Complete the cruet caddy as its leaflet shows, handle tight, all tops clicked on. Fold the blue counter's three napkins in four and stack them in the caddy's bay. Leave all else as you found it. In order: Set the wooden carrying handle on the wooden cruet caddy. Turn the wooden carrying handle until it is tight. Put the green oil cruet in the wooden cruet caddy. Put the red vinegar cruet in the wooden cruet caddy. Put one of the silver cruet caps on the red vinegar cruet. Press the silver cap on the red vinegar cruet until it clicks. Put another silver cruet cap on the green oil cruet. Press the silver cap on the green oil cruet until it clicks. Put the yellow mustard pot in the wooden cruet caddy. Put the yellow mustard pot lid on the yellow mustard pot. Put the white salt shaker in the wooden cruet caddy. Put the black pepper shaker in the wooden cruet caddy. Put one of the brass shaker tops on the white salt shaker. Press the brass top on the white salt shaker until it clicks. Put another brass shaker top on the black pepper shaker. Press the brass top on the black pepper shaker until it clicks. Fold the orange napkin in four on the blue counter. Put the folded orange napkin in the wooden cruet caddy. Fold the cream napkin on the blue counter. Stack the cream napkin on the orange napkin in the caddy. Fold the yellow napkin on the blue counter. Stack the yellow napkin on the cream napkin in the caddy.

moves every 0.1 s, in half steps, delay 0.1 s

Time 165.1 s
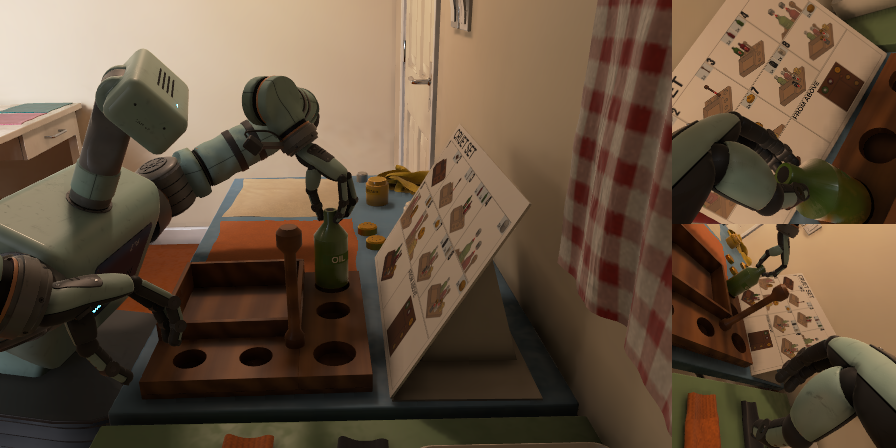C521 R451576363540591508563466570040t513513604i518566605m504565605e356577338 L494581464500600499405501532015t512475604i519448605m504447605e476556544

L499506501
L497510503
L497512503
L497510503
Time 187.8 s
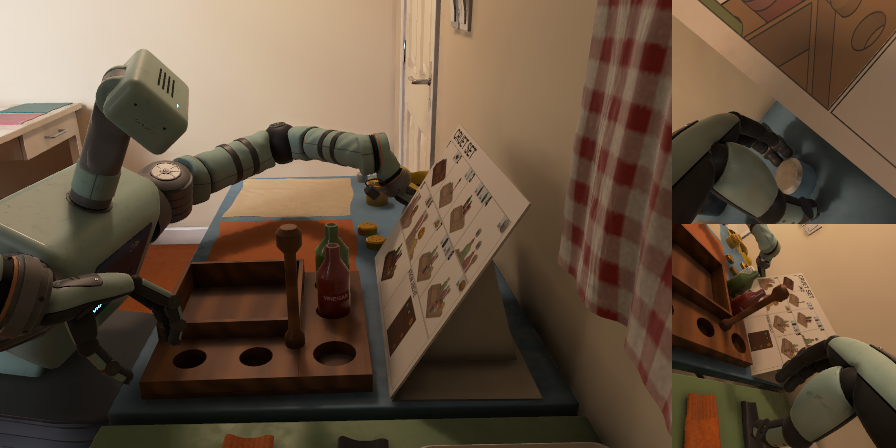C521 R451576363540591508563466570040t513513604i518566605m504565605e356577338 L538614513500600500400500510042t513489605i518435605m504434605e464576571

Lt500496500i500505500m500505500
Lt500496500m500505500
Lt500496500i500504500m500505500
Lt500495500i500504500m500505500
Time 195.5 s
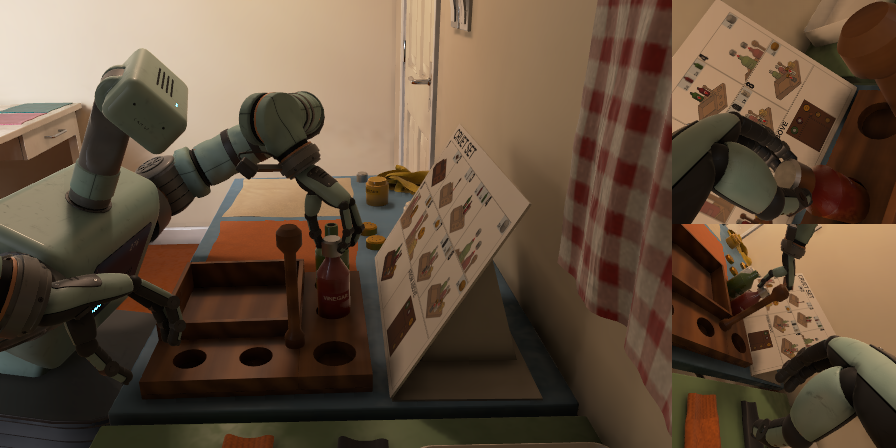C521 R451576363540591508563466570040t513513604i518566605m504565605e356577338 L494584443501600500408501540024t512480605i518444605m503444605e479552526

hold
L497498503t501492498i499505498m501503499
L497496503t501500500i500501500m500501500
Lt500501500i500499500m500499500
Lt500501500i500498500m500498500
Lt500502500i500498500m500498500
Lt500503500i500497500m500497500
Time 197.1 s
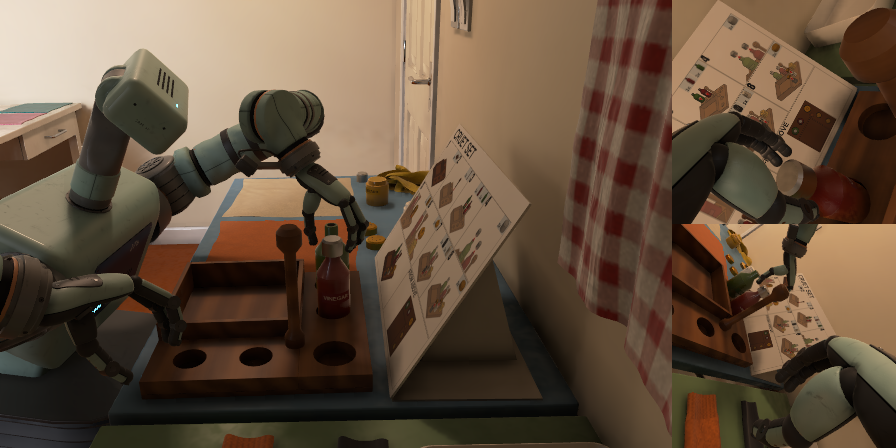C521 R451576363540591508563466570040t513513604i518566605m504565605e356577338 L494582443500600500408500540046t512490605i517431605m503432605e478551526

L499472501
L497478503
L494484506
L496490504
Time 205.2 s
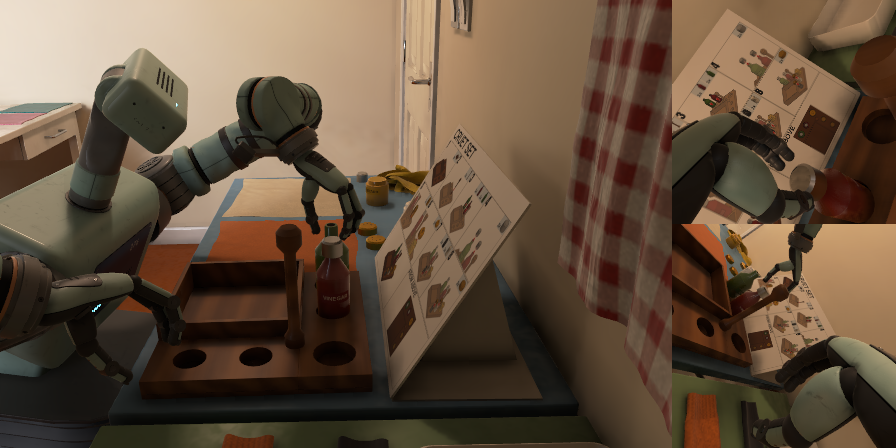C521 R451576363540591508563466570040t513513604i518566605m504565605e356577338 L494578443500600500408500540042t512487604i518433605m503433605e478550526

hold
hold
hold
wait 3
L499504501
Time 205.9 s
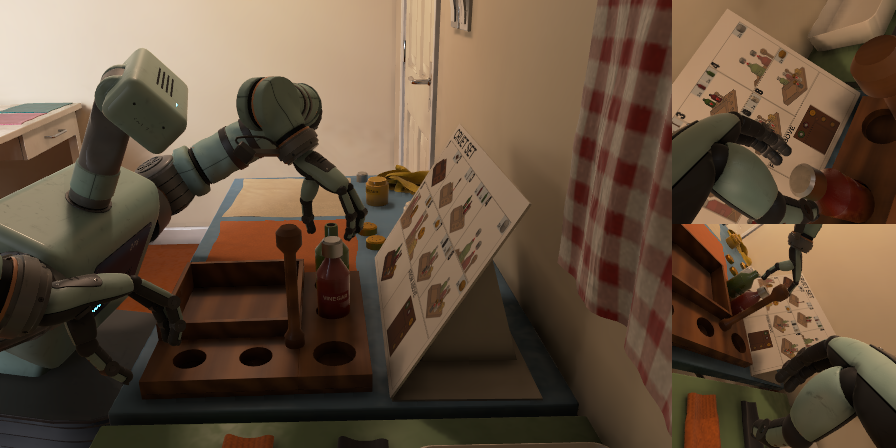C521 R451576363540591508563466570040t513513604i518566605m504565605e356577338 L494578443500600500408500540048t512491604i518431605m503430605e478550526

L499512501
L499516501
L500516503
L500514503
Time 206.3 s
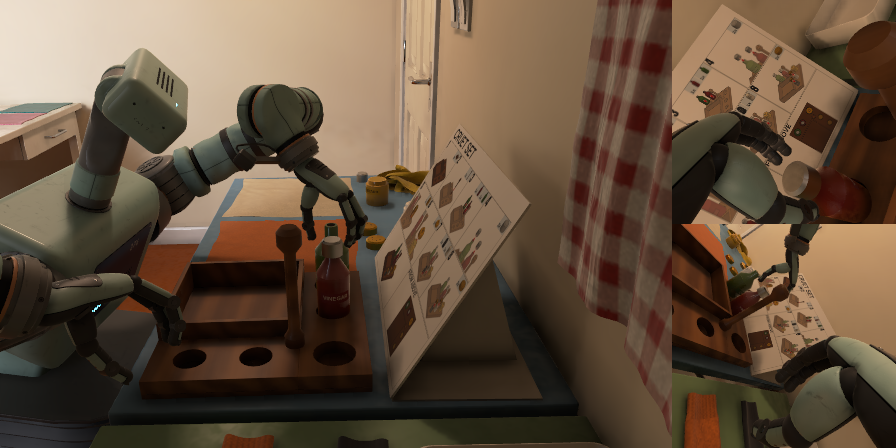C521 R451576363540591508563466570040t513513604i518566605m504565605e356577338 L494582443500600500408500540048t512491604i518431605m503430605e478552526

L499510501
L499504501
hold
hold
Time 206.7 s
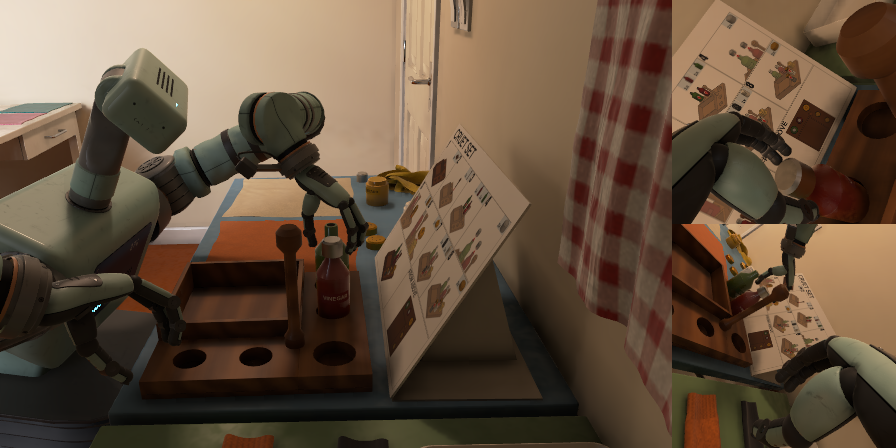C521 R451576363540591508563466570040t513513604i518566605m504565605e356577338 L494584443500600500408500540048t512491604i518431605m503430605e479553526

Lt500496500i500503500m500503500
Lt500494500i500505500m500505500
Li500505500m500505500
Lt500495500i500505500m500505500
Lt500496500i500505500m500505500
Lt500496500i500505500m500505500
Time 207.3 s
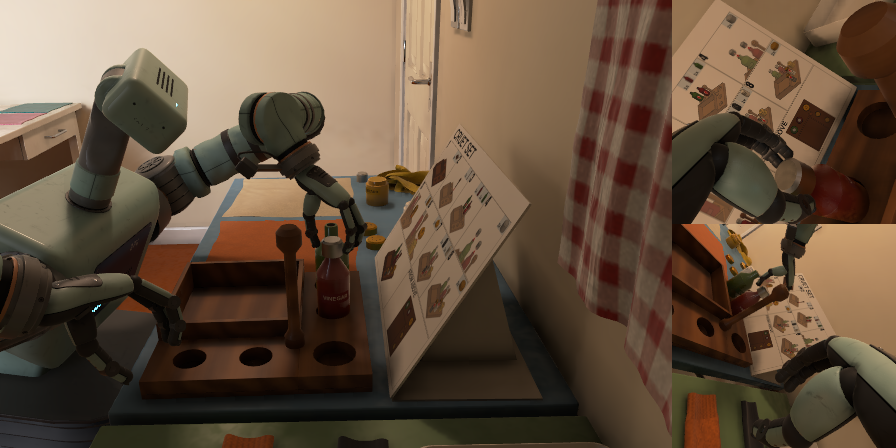C521 R451576363540591508563466570040t513513604i518566605m504565605e356577338 L494584443500600500408500540036t512485604i518436605m503436605e479553526

Lt500496500i500505500m500505500
Lt500496500i500505500m500505500
Lt500496500i500505500m500505500
Lt500499500i500501500m500501500
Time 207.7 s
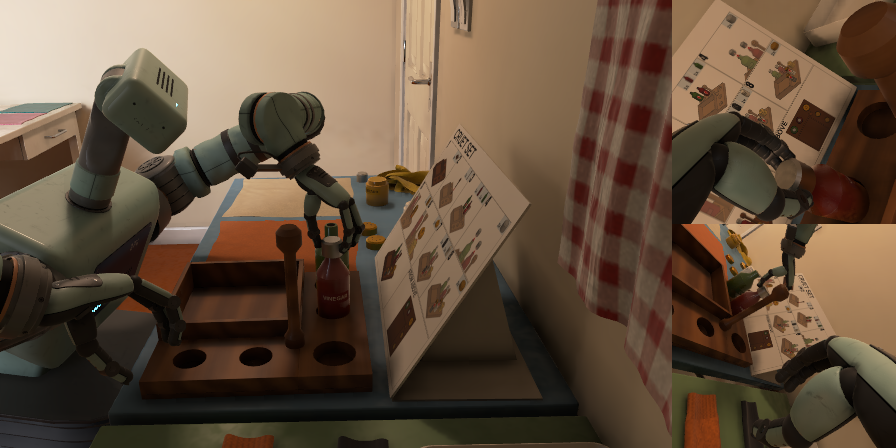C521 R451576363540591508563466570040t513513604i518566605m504565605e356577338 L494584443500600500408500540027t513481605i518442606m503442606e479553526

Lt501494499i500503499m500501499
Lt501487497i500507498m500503498
Lt501483495i499510497m500505498
hold
Li499511497m500507498
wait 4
L497494503
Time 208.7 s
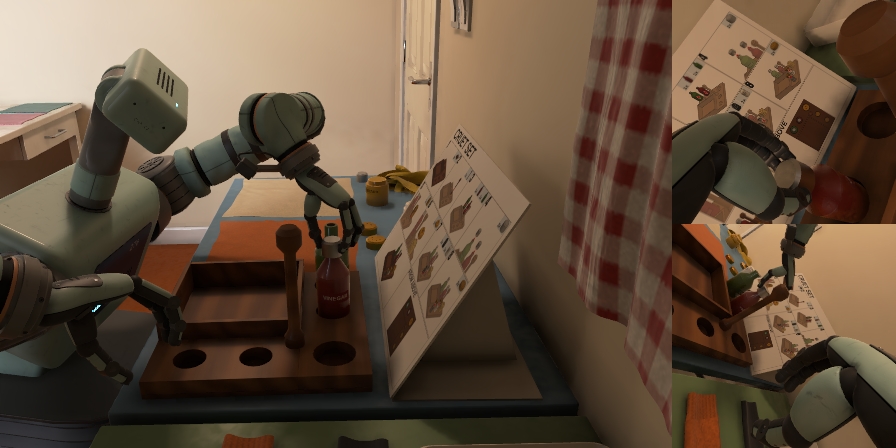C521 R451576363540591508563466570040t513513604i518566605m504565605e356577338 L494584443500600500408500540024t513479604i517443605m503443605e479553526

hold
hold
L499492501
L499488501
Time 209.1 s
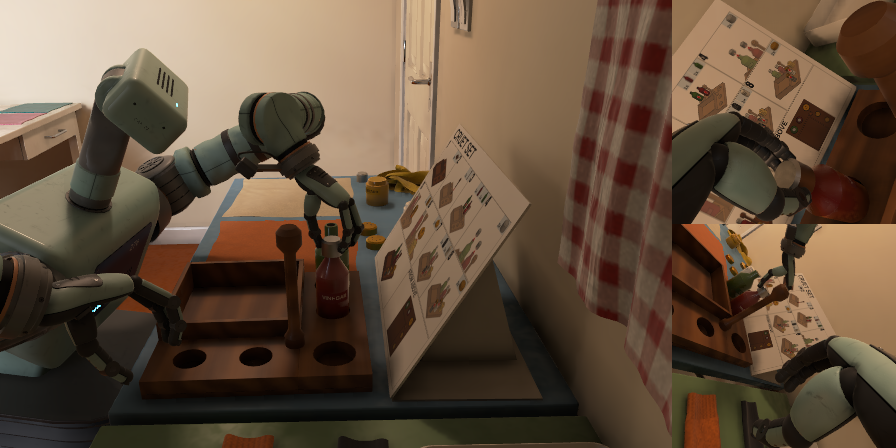C521 R451576363540591508563466570040t513513604i518566605m504565605e356577338 L494584443500600500408500540024t513479604i517443605m503443605e479553526

L497488503
L497488503
hold
L499492501
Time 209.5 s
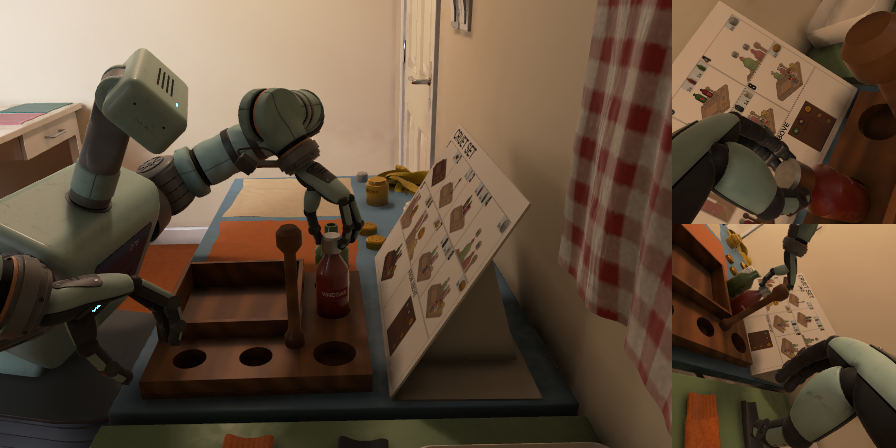C521 R451576363540591508563466570040t513513604i518566605m504565605e356577338 L494582443500600500408500540024t513479604i517443605m503443605e478552526

hold
hold
L497498503
L497502503
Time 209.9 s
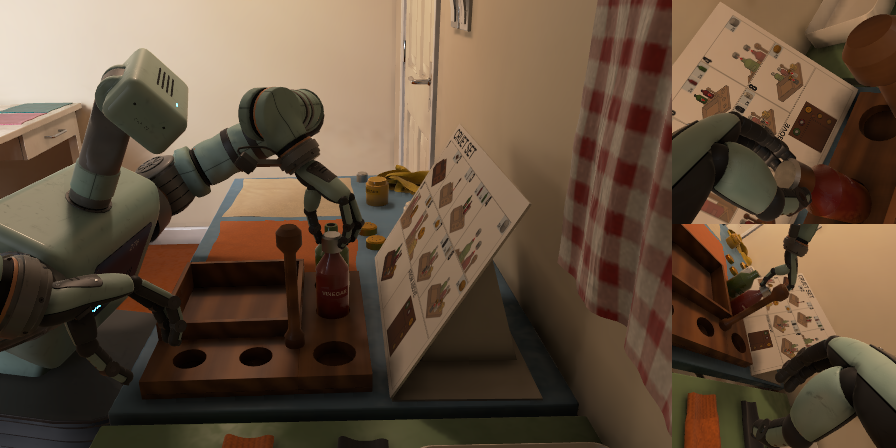C521 R451576363540591508563466570040t513513604i518566605m504565605e356577338 L494582443500600500408500540024t513479604i517443605m503443605e478552526

L497502503
L497502503
hold
hold
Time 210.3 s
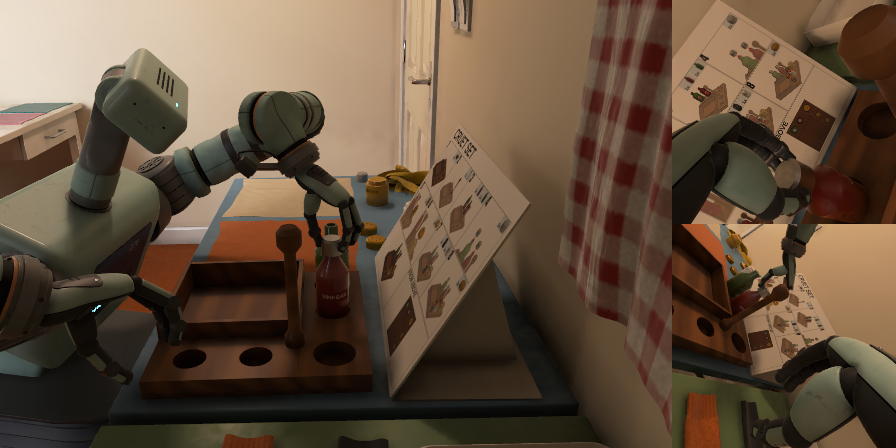C521 R451576363540591508563466570040t513513604i518566605m504565605e356577338 L494584443500600500408500540024t513479604i517443605m503443605e479552526

hold
L499496501t500492498i500505499m501503499
Lt499500500i500501500m500501500
Lt500501500i500499500m500499500
L497496503t500501500i500498500m500498500
Lt500501500i500497500m500497500
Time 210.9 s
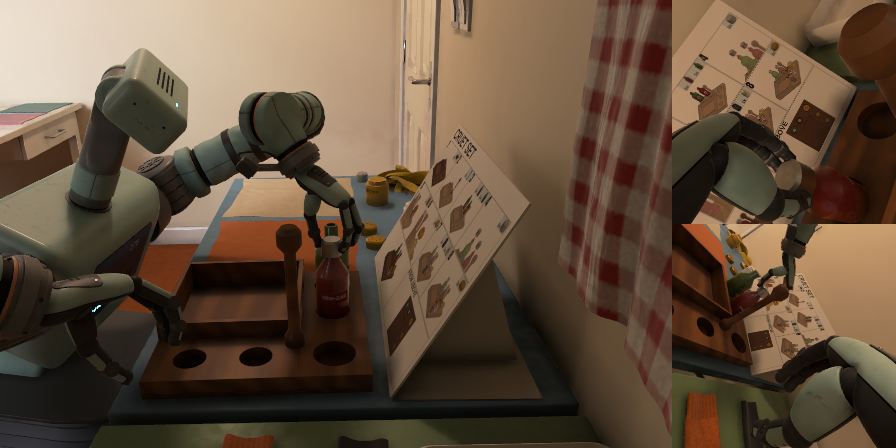C521 R451576363540591508563466570040t513513604i518566605m504565605e356577338 L494584443500600500408500540028t512482604i518441605m503441605e479552526

Lt500502500i500497500m500497500
Lt500509500i500492500m500491500
Lt501513500i500490500m500490500
Lt500509500
Lt500504500
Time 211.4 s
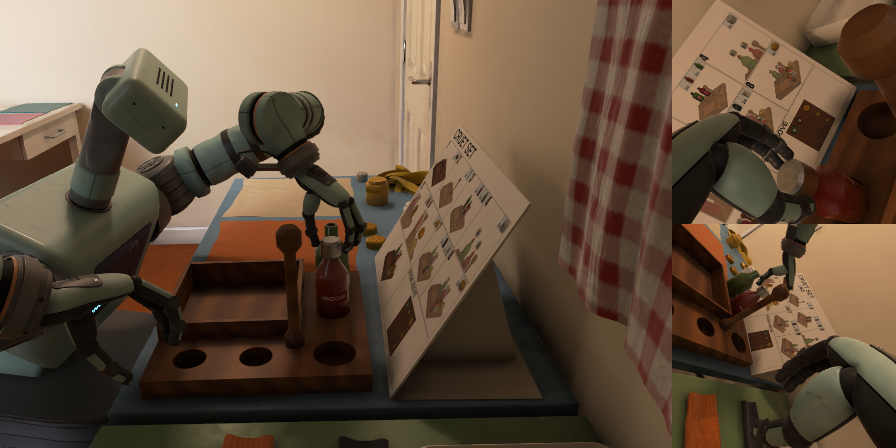C521 R451576363540591508563466570040t513513604i518566605m504565605e356577338 L494584443500600500408500540046t513491604i518432605m503432605e479552526

hold
Lt500499500
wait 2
L497486503
L497470503
